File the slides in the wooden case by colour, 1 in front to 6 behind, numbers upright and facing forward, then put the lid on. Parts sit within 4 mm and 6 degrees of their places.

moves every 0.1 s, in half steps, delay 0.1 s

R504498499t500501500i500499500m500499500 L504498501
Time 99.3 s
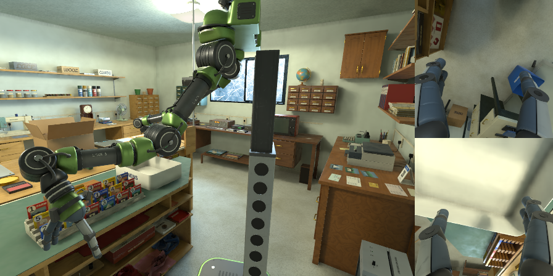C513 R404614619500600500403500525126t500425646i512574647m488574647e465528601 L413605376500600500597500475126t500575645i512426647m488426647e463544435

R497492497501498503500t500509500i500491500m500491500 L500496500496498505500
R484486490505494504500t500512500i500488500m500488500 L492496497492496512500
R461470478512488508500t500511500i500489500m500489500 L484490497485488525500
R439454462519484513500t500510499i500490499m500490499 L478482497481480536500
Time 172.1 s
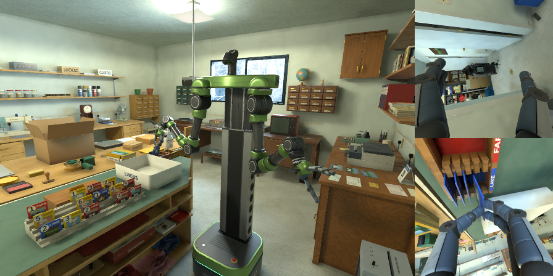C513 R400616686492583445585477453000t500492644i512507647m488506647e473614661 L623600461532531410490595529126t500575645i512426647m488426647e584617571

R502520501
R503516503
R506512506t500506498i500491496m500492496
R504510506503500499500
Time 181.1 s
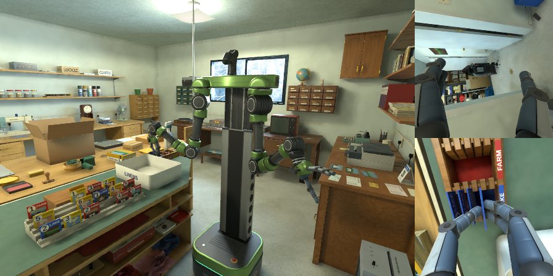C513 R398627682517597515579495439002t500489645i512508646m488508647e475616648 L623600461532531410490595529126t500575645i512426647m488426647e584617571

R491442476499500502500t500495500i500506500m500506500
R482432447497500503500
R472446414494500504500
R464468393492500504500t500499500
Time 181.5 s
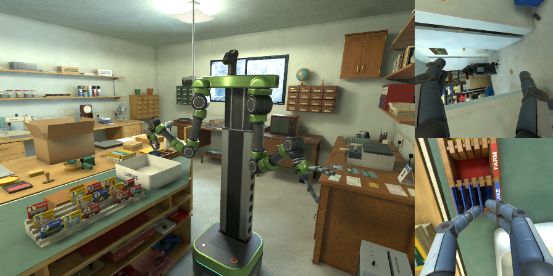C513 R396617677516598514580496440011t500485645i512513646m488513647e468614647 L623600461532531410490595529126t500575645i512426647m488426647e584617571

R461486379492500504500i500501500
R458492376490500503500i500501500
R458492376490500505500
R458492376490500505500
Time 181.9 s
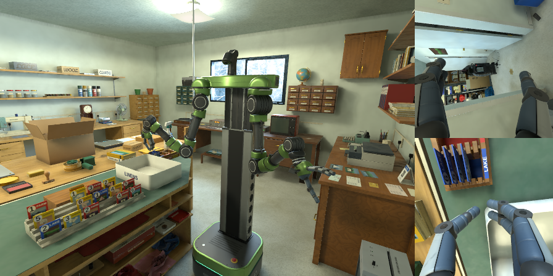C513 R389615656514599510580495440013t500484645i512514646m488514647e462613642 L623600460532531410490595529126t500575645i512426647m488426647e584617571

R459492376492500506500
R460492375492500506500
R459492376492500506500
R458492374490500505500
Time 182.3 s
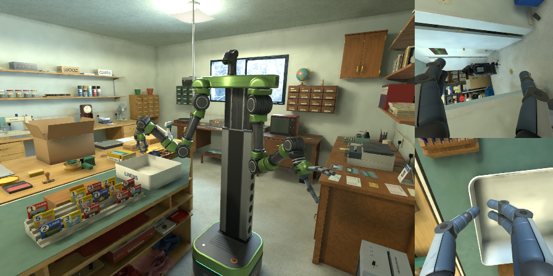C513 R382613633510599505580495440013t500484645i512514646m488514647e455610635 L623600461532531410490595529126t500575645i512426647m488426647e584617571

R460492375490500505500
R462492375490500505500
R465492374489500507500
R466492375489500507500
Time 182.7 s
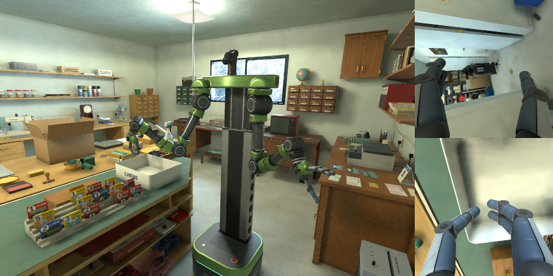C513 R374612608507600499580494440013t500484645i512514646m488514647e449605626 L623600461532531410490595529126t500575645i512426647m488426647e584617571

R469492373489500507500
R471490372489500507500
R474490371489500507500
R476490371489500507500
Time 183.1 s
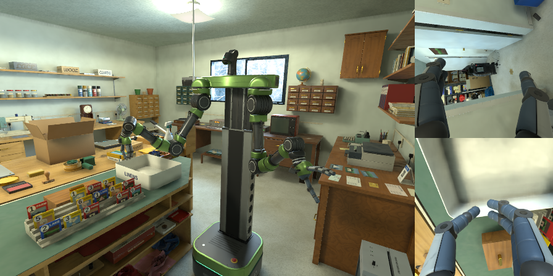C513 R369611588504600494580493441013t500484645i512514646m488514647e444600616 L623600461532531410490595529126t500575645i512426647m488426647e584617571

R480492371489500507500
R485492370489500507500
R489492370489500507500
R494490369489500507500
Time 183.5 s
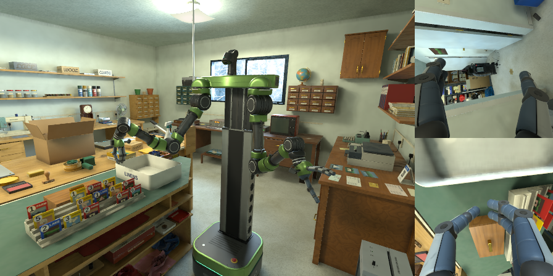C513 R366610565500599489580493441013t500484645i512514646m488514647e441593606 L623600460532531410490595529126t500575645i512426647m488426647e584617571

R500490369489500507500
R506490371489500507500
R512490371489500507500
R516490370487500508500
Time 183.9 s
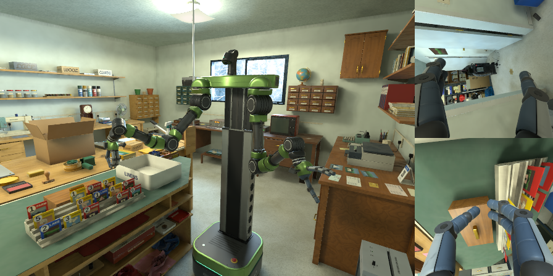C513 R366609542497598483581492442013t500484645i512514646m488514647e440585595 L623600460532531410490595529126t500575645i512426647m488426647e584617571

R519490369487500508500
R518490371487500508500
R520490374487500506500
R517494381489498507500
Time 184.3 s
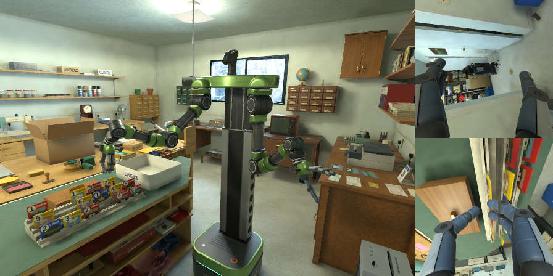C513 R369607519493597476581492442013t500484645i512514646m488514647e441575584 L623600460532531410490595529126t500575645i512426647m488426647e584617571

R513506412492498506500
R507520448494500504500
R505520480
hold
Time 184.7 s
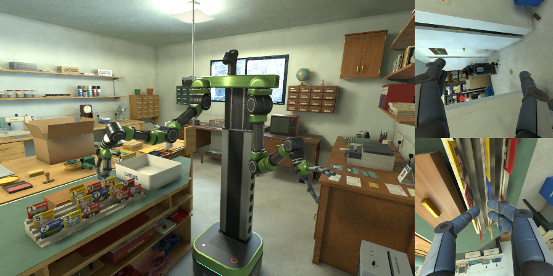C513 R371609504490595472582492443013t500484645i512514646m488514647e442569578 L623600460532531410490595529126t500575645i512426647m488426647e584617571

hold
hold
hold
hold
hold
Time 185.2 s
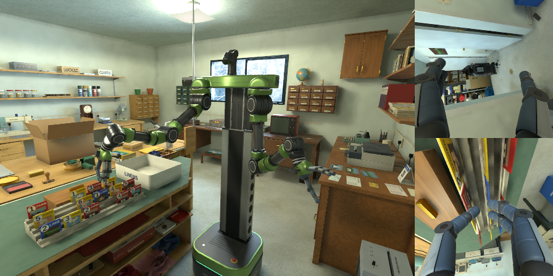C513 R371610503490595471581492443013t500484645i512514646m488514647e442569578 L623600460532531410490595529126t500575645i512426647m488426647e584617571

hold
R501498504
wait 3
B502501500
B508502500
B518505500
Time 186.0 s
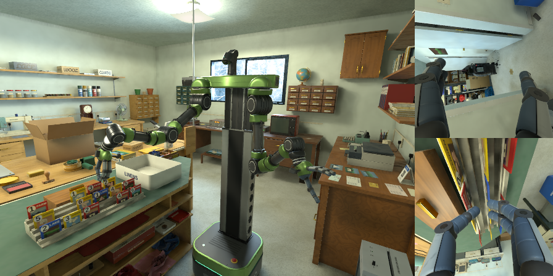C513 R371610503490595471581492443013t500484645i512514646m488514647e442569577 L623600460532531410490595529126t500575645i512426647m488426647e583617570

B528507500
B536510500
B543511500
B549513500
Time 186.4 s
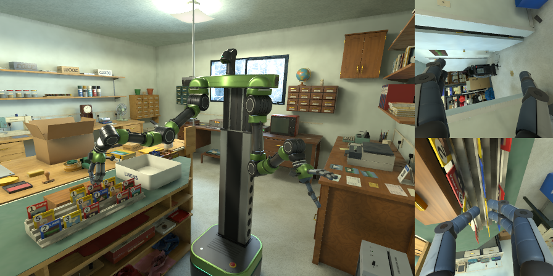C513 R365610489490595471581492443013t500484645i512514646m488514647e436569563 L618600446532531410490595529126t500575645i512426647m488426647e578617556

B553514500
B555515500
B556515500
B555515500
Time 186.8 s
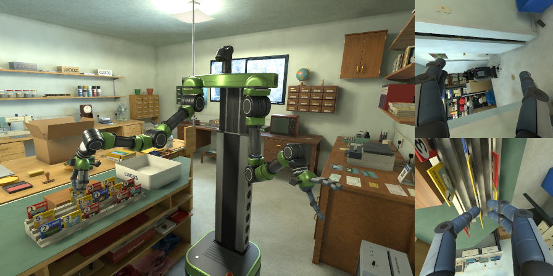C513 R357610467490595471581492443013t500484645i512514646m488514647e428569541 L609600423532531410490595529126t500575645i512426647m488426647e570617534

B551514500
B546512500
B540511500
B533509500
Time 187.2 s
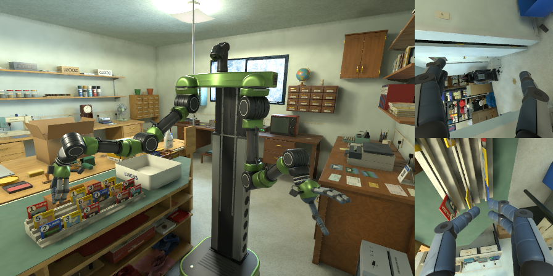C513 R350610447490595472581492443013t500484645i512514646m488514647e421570522 L602600404532531410490595529126t500575645i512426647m488426647e563617515

B525507500
B516504500
hold
hold
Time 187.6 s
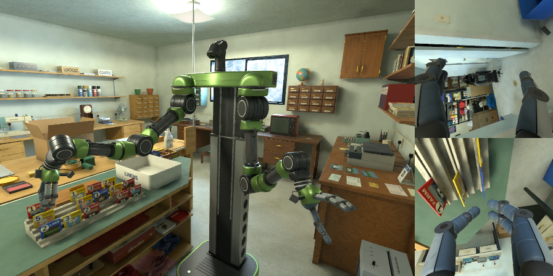C513 R347610439490595472581492443013t500484645i512514646m488514647e418570515 L599600396532531410490595529126t500575645i512426647m488426647e560617508

hold
hold
hold
hold
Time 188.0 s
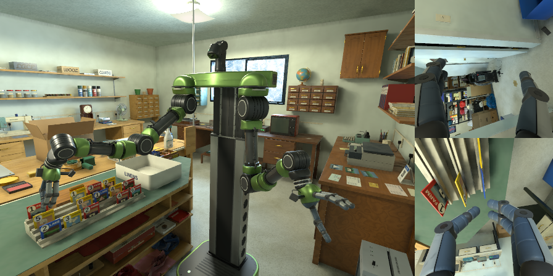C513 R347610441490595471581492443013t500484645i512514646m488514647e418569515 L600600398532531410490595529126t500575645i512426647m488426647e560617508

hold
hold
hold
hold
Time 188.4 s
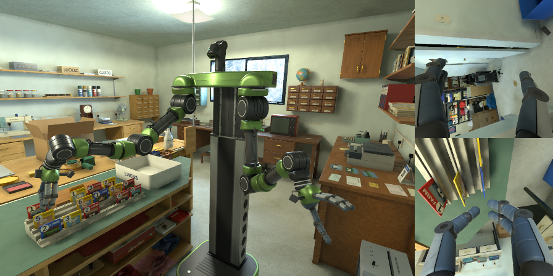C513 R347610440490595471581492443013t500484645i512514646m488514647e418569515 L600600397532531410490595529126t500575645i512426647m488426647e560617508

hold
hold
R501500503
R503510503
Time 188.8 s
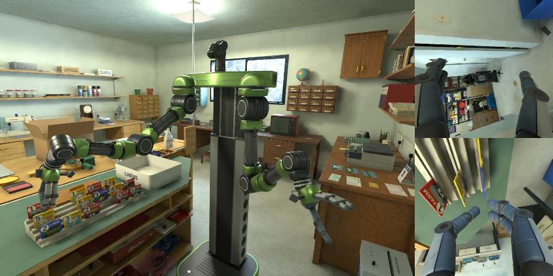C513 R347610440490595471581492443013t500484645i512514646m488514647e418569515 L600600397532531410490595529126t500575645i512426647m488426647e560617508

R507524504
R509542503501498498500
R511556504
R509560503501498498500
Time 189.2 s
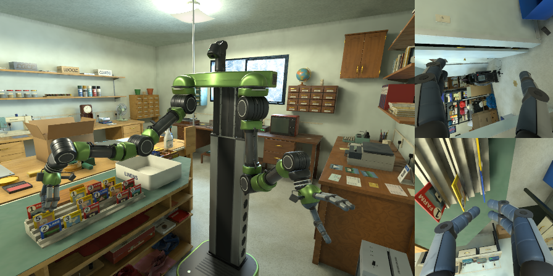C513 R348616440491595472582491443013t500484645i512514646m488514647e419571516 L600600397532531410490595529126t500575645i512426647m488426647e560617508

R508558503
R506550502
R503544503t500504500i500496500m500496500
R503534503t500505500m500495500
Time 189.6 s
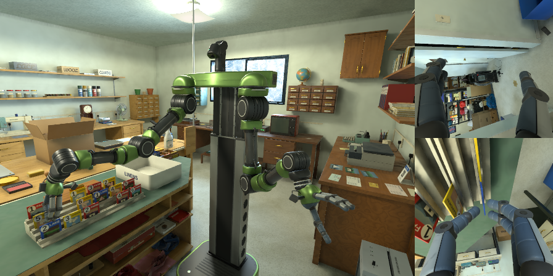C513 R349626440491596472582491443012t500485645i512514646m488514647e420573516 L600600397532531410490595529126t500575645i512426647m488426647e560617508

R501524503500500500500i500495500m500495500
Rt500505500i500495500m500495500
Rt500505500i500495500m500495500
Rt500505500i500495500m500495500
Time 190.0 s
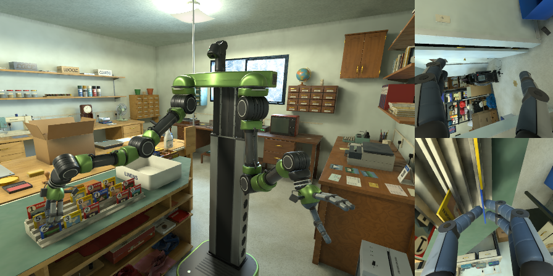C513 R349629440491596472582491443001t500490646i512509647m488509647e420573516 L600600397532531410490595529126t500575645i512426647m488426647e560617508

R501496503t500501499i500499499m500498499
R501484503t500505497i500497498m500496497
R499466502t500508495i500494497m500493496
R499444502t500510495m500492496
R501428504i500494497
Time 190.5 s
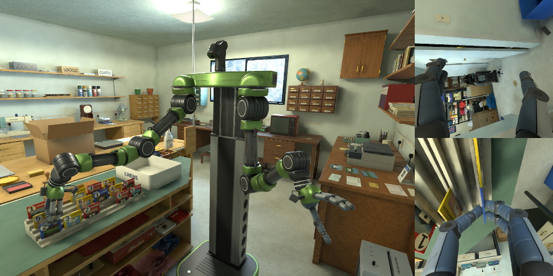C513 R349626440491596472582491443000t500492645i512508646m488508646e420573516 L599600397532531410490595529126t500575645i512426647m488426647e560617508

R501418504
R501416503t500508497i500493497m500493497
R501416503
R501418503
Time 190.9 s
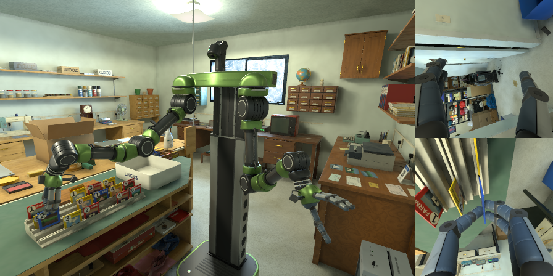C513 R349612441491596472582491443000t500492645i512508646m488507646e419571515 L600600397532531410490595529126t500575645i512426647m488426647e560617508

R501428503
R501442503
R501464503
hold
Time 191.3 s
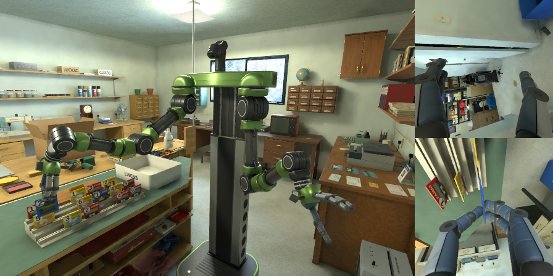C513 R349601440491596472582491443000t500492645i512508646m488507646e418568514 L600600397532531410490595529126t500575645i512426647m488426647e560617508

hold
hold
hold
B494498500
B483495500
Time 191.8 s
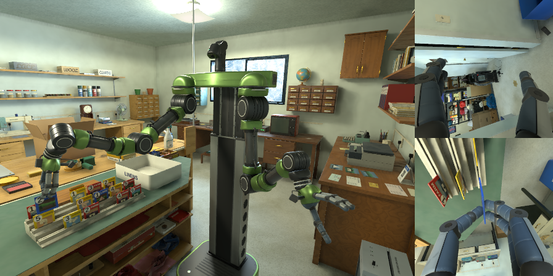C513 R350600440491596472582491443000t500492645i512508646m488507646e418568514 L600600397532531410490595529126t500575645i512426647m488426647e560617508

R502496507500500500500 B470491500
B459487500
B450484500
B443482501
